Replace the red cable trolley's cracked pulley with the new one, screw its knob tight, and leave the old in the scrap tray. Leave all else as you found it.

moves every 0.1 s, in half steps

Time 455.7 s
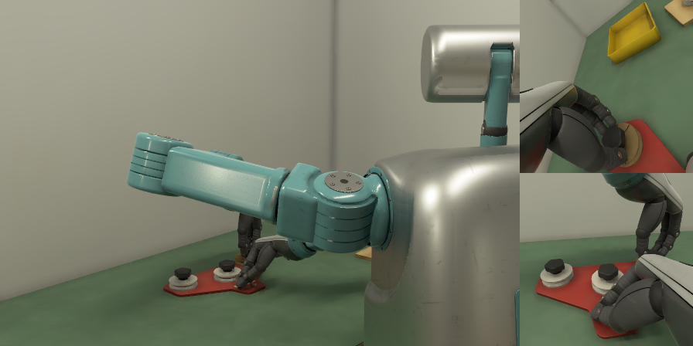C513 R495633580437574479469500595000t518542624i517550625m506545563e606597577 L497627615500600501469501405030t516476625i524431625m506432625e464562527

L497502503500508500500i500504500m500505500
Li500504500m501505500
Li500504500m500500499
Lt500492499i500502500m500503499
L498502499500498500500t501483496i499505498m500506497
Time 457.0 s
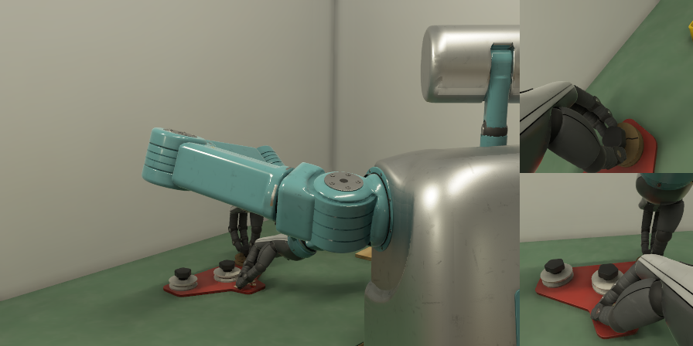C513 R495633580437574479469500595000t518542624i517550625m506545563e606597577 L497627615501600500561500421024t515474624i524434625m507435625e470562537

L500502503499398502500m499513495e561496573
L502502501499398502500
L502502501499396502500e574502571
L499502502497396500500
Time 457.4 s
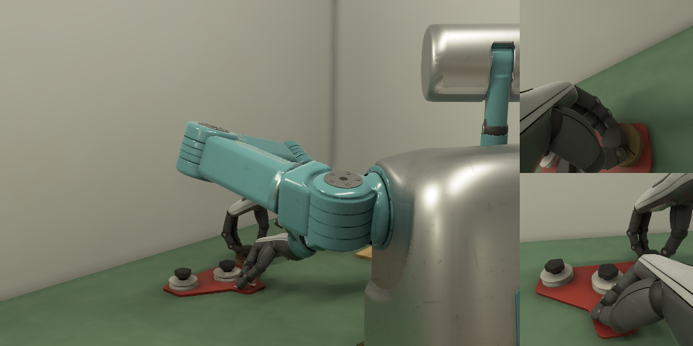C513 R495633580437574479469500595000t518542624i517550625m506545563e606597577 L497627615500600501599500484024t514474624i524434625m506436625e483562551

L499500502497398500500e571518555
L500502500500398500500e575512551
L500502500500406500500t506473492
L500502503500426500500e558516531
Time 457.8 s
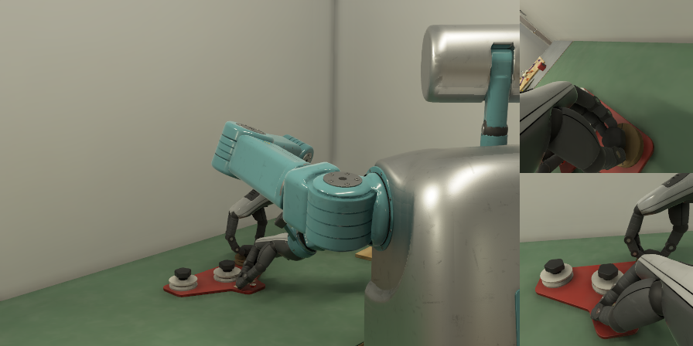C513 R495633580436574479469500595000t518542624i517550625m506545563e605597577 L497627615499600500584500554024t514474624i524434625m506435625e498565561

L500502503498452499500t503485496i499507498m500507497
L499502502498476499500t500499500i500501500m500501500
L499502502500506500500t499501500i500499500m500499500
L499502502500542500500t500501500i500499500m500499500
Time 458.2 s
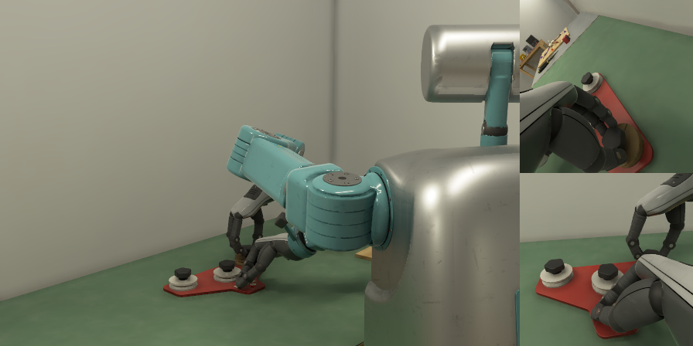C513 R495633580436574479469500595000t518542624i517550625m506545563e606597577 L497627615499600500572501569027t514476625i524433625m506434626e502566564

L499502502498572499500t500502500i500498500m500498500
L499502502498596499500t500502500i500498500m500498500e439462461
L499502502501608498500t500507499i500492500m500491499
L500500500501612498500t501507499m500490499e427468443
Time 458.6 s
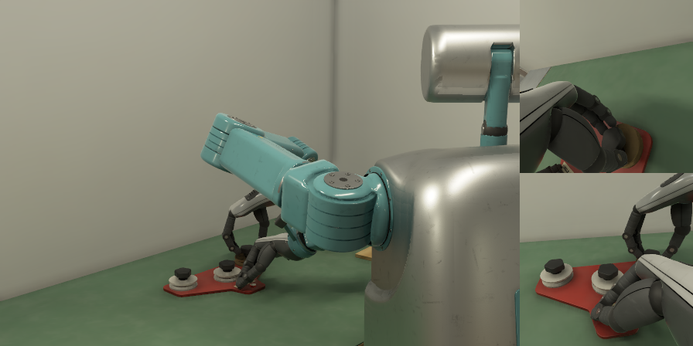C513 R495633580436574479469500595000t518542624i517550625m506545563e606597577 L497627615499600500598501521032t514478625i524431625m506432626e490560556

L500500500498612499500t501505500m500492500
L500502500498612499500t501501500m500497500e429482429
L500502500500612500500i500499500
L501502498500612500500
